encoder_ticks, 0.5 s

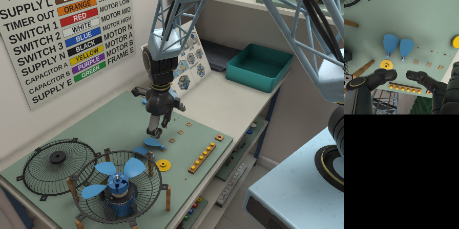R joints -49 36 -37 122 37 33 48, 573 172 130, 2 -2 -100, 48 -88 3, 20, tips 0 -23 157, 30 124 157, 0 20 160, -30 125 157. Torso joints 596. Base. Camera -1 584 763, 61 -49 -63, -61 -79 2
1485,2455,1632,3441,2467,2419,2593,20,0,-23,157,30,124,157,0,20,160,-30,125,157,596,0,0,2048

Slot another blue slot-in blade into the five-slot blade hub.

1523,2531,1666,3436,2570,2372,2629,21,0,-23,157,30,124,158,0,20,160,-30,124,157,597,0,0,2048
